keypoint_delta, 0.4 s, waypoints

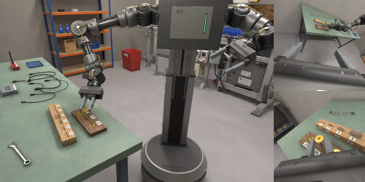R -240 454 772, -13 45 -88, -99 0 14, 29. L 356 233 774, -87 50 -6, -21 -27 94, 110. Camera 1375, 0 42 91, 100 0 0

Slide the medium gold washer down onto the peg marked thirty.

R501503500493500501504500500 L500500500
